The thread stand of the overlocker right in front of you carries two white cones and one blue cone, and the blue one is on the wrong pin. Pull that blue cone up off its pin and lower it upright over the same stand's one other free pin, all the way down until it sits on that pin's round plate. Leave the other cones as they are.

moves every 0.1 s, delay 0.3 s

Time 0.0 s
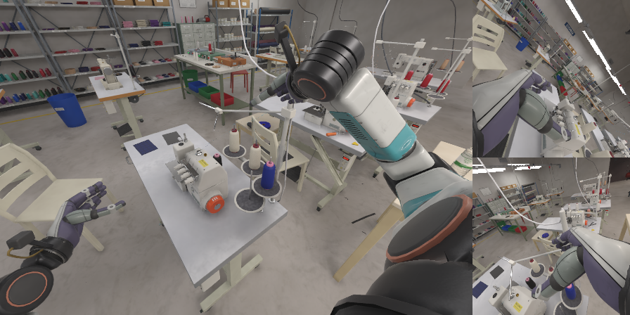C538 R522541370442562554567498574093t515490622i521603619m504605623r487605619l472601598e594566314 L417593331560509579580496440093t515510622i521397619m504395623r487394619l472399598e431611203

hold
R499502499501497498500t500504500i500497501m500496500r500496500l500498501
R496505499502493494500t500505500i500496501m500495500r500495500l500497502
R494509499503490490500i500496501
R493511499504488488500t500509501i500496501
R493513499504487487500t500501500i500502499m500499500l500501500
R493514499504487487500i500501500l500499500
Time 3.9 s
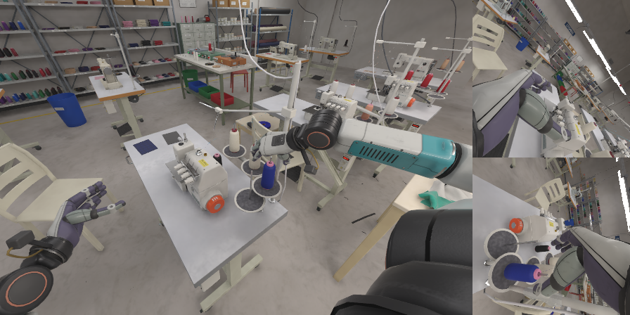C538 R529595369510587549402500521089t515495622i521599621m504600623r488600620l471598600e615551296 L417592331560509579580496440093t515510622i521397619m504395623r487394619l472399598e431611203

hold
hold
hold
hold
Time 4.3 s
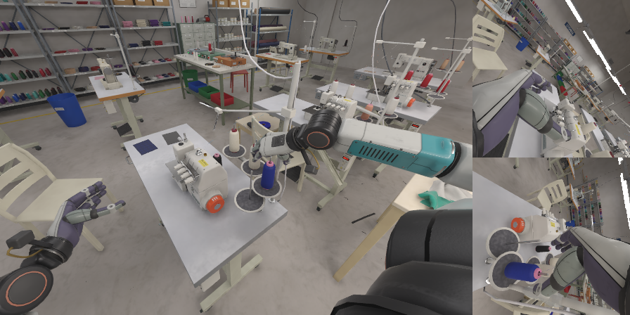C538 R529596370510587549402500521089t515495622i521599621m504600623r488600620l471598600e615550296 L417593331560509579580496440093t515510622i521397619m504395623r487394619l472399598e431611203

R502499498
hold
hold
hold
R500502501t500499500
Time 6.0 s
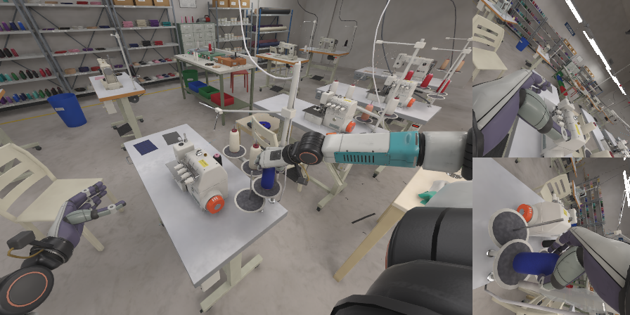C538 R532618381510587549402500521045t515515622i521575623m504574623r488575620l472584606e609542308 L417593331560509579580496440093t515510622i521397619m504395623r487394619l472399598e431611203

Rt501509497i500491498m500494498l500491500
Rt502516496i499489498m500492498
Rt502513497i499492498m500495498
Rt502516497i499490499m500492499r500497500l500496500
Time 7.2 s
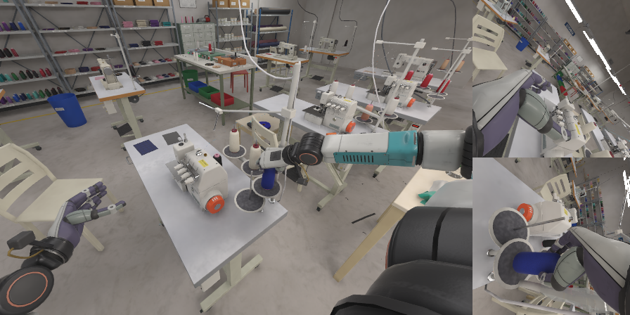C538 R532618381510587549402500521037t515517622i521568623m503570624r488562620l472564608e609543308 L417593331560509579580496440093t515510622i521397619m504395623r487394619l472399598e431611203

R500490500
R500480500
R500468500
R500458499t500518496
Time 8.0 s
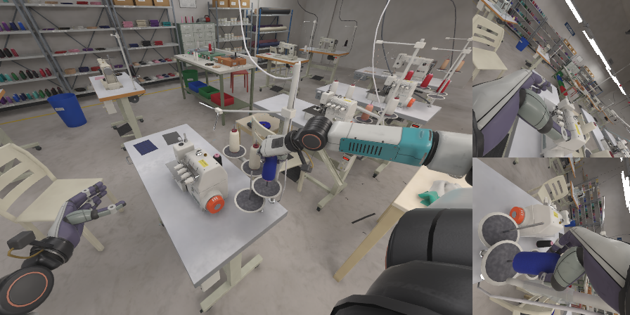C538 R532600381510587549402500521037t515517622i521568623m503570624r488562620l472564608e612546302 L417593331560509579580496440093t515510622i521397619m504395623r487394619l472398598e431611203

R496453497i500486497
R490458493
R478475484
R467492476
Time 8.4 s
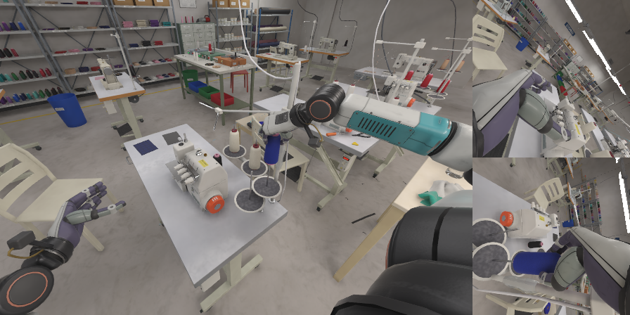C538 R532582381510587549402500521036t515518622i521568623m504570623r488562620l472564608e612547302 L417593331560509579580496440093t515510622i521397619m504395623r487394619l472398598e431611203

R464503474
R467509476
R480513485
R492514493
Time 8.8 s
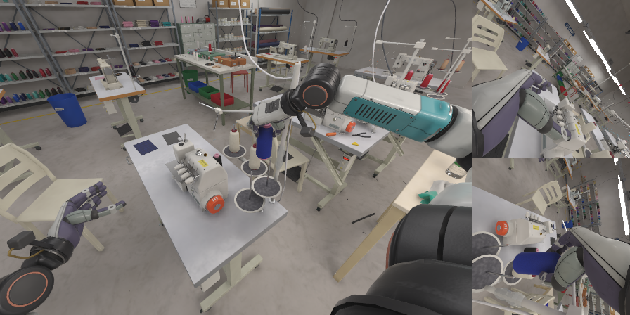C538 R519574372511586549402500521036t514518622i522568623m504570623r488562620l472564608e610541308 L417593331560509579580496440093t515510622i521397619m504395623r487394619l472399598e431611203

R499510498
Rt502522495
hold
hold
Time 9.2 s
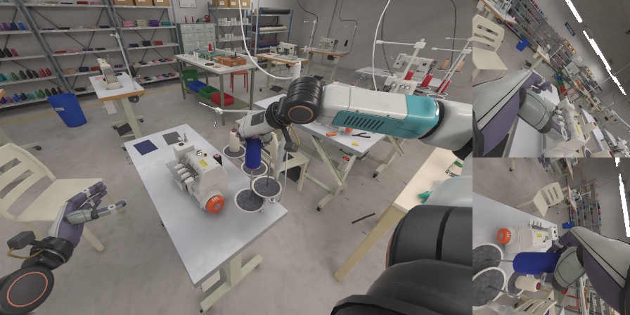C538 R514579368511587549402500521036t514518622i522568623m504570623r488562620l472564608e608538310 L417593331560509579580496440093t515510622i521397619m504395623r487394619l472399598e431611203

hold
hold
R500498500
hold
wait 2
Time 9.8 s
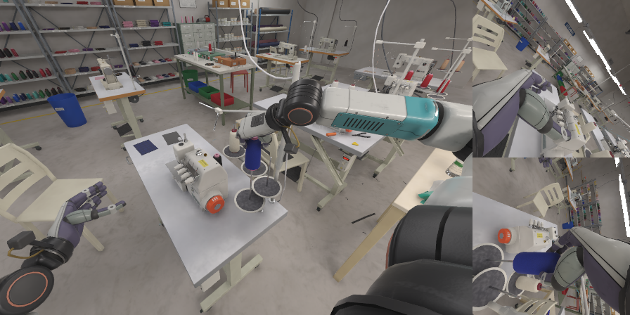C538 R514579368510587549402500521036t515518622i522568623m504570623r488562620l472564608e608538310 L417593331560509579580496440093t515510622i521397619m504395623r487394619l472399598e431611203

R500503501499500501500
R500507501498500501500
R500510500
R499512499
R500513499
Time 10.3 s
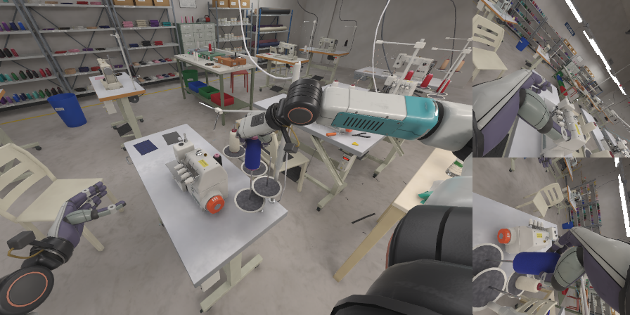C538 R514580369510587548402499521036t515518622i522568623m504570623r488562620l472564608e608538310 L417593331560509579580496440093t515510622i521397619m504395623r487394619l472399598e431611203

R500514500
R500521499
R499528499t503522495m501490497
R499537499
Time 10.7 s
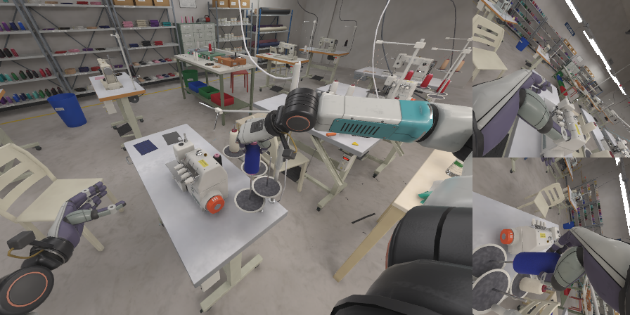C538 R514586369510588547402499521036t515518622i522568623m504570623r488562620l472564608e608537311 L417593331560509579580496440093t515510622i521397619m504395623r487394619l472399598e431611203

R499543499
R499543499
R500539499
R500532499
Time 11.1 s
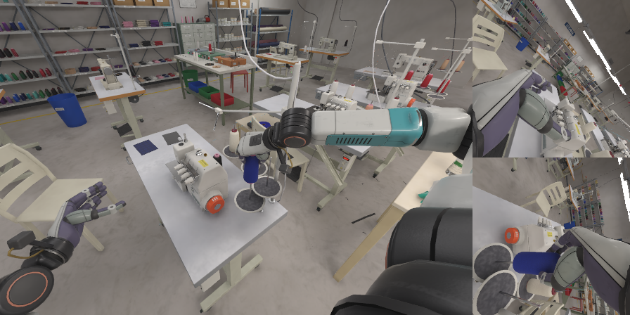C538 R513597369510588547402499521036t516518622i522568623m504570623r488562620l472564608e606535313 L417593331560509579580496440093t515510622i521397619m504395623r487394619l472399598e431611203

R500524499e484493514
R500518500e486495512
R500514500e489498509
R500510500e493499506
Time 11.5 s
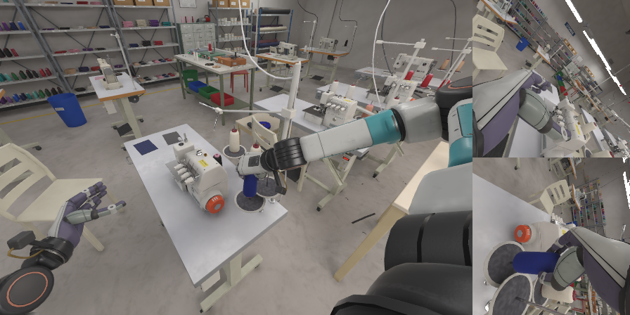C538 R513616368510588547402499521036t516518622i522568623m504570623r488562620l472564608e597528322 L417593331560509579580496440093t515510622i521397619m504395623r487394619l472399598e432611203

R501507500e495500504
R501504500t500522495e496498503
R500502500e496497503
Re499499501
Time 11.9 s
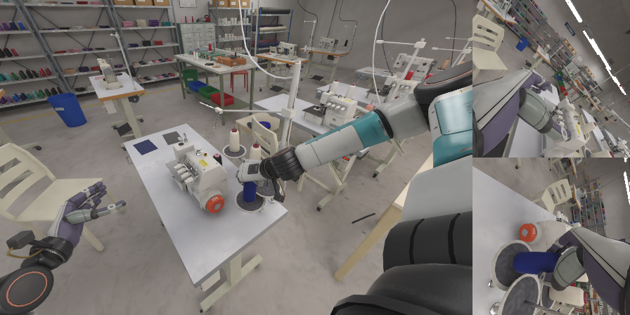C538 R513622368510588547402499521036t516518622i522568623m504570623r488562620l472564608e593527325 L417593331560509579580496440093t515510622i521397619m504395623r487394619l472398598e431611203

L500500500
hold
hold
Rt501511498i499493499m500495498e499497501
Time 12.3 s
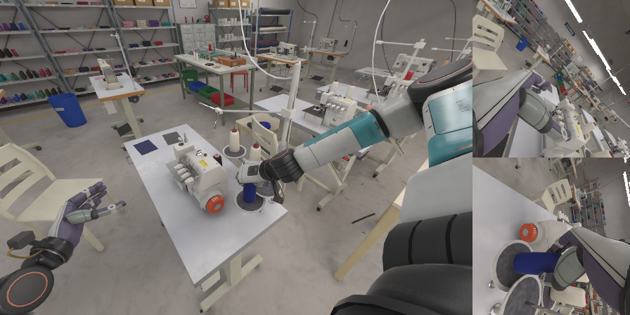C538 R513623368509587548402499521036t515518622i522568623m504570623r488562620l472564608e592527326 L417593331560509579580496440093t515510622i521397619m504395623r487394619l472399598e431611203

R501500500t500501500i500501500m500501500
Rt500499500r500501500l500501500e498497501
Re497495502
Rt500499500i500501500m500501500r500502500l500502500
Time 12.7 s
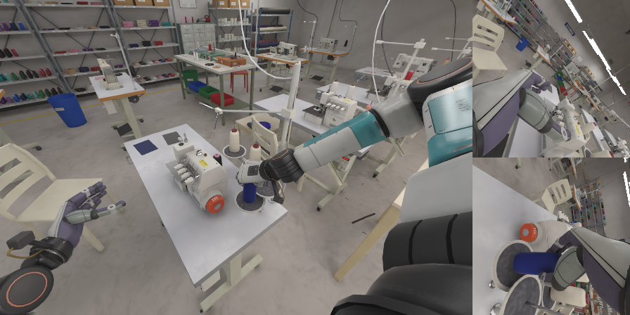C538 R513623368509588547402499521038t515517622i522569623m504571623r488562620l472564608e592526326 L417593331560509579580496440093t515510622i521397619m504395623r487394619l472399598e431611203

R501499500r500502500l500502500
R500496497t500496500i500505500m500505500r500506500l500506500 L500500500
R499491495t500494500i500511500m500510500r500509500l501510500
R498485492t500493500i499513500m500511500r500514500l499517498
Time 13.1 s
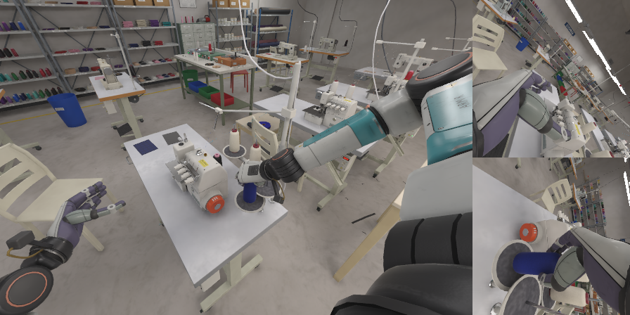C538 R513623368510588547402499521041t515515622i522571623m504572624r488564620l472566608e591525327 L417593331560509579580496440093t515510622i521397619m504395623r487394619l472399598e431611203

R498481489t500492500i499513500m500512500r500519500l500517497
R498476487t500491500i499511499m500511499r500516500l501512497
R498472485t500490500i500510499m500511500r500517499l501511496
R496467481t500490500i500510498m500511500r500514499l500510496
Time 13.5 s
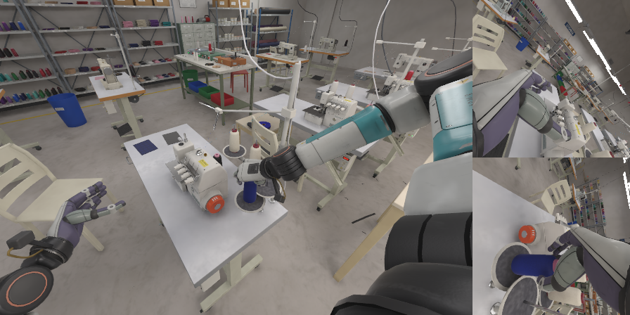C538 R513617365509588547402499521062t515508622i521584623m504584624r488579620l472582606e594522325 L417593331560509579580496440093t515510622i521397619m504395623r487394619l472399598e431611203

R495463477t500489500i500510498m500511500r500512500l499510496
R495462475i500510497m500511499r500510500l499509495
R496465474r500505501
R497472478
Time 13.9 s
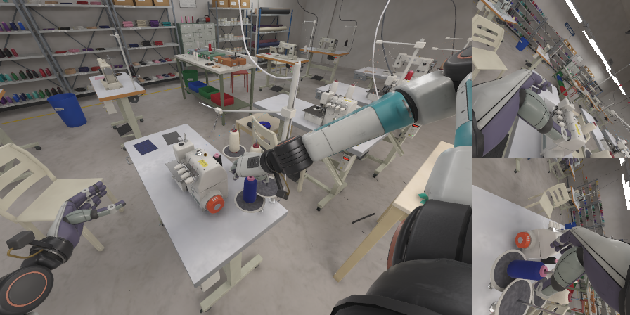C538 R511605358509588547402499521084t515497622i521595622m504596624r488596619l472594602e596517321 L417593331560509579580496440093t515510622i521397619m504395623r487394619l472399598e431611203

R497480484m500501500r500503500
R498490492
hold
R500499500
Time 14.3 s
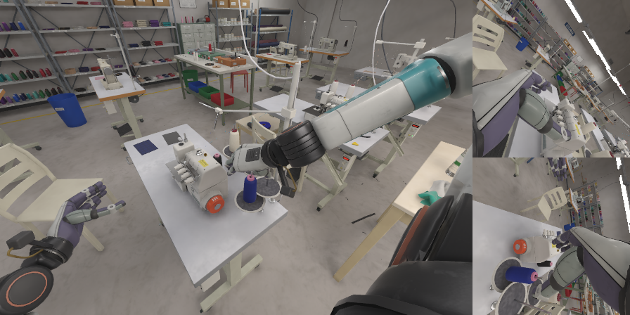C538 R509591348510587548402499521093t515490622i521603619m504605623r487604620l471601599e596502316 L417593331560509579580496440093t515510622i521397619m504395623r487394619l472399598e431611203

hold
hold
hold
hold
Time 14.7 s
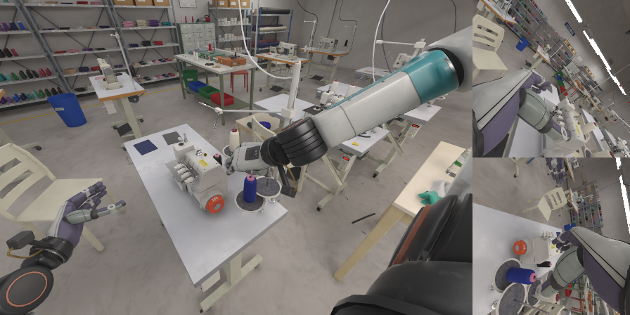C538 R509590347510588547402499521093t515490622i521603619m504605623r487606619l471601598e596501316 L417593331560509579580496440093t515510622i521397619m504395623r487394619l472399598e431611203

hold
hold
hold
hold
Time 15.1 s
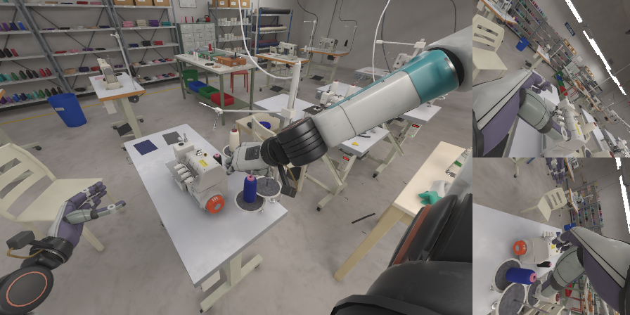C538 R509590347510588547402499521093t515490622i521603619m504605623r487606619l471601598e596501316 L417593331560509579580496440093t515510622i521397619m504395623r487394619l472398598e431611203

done
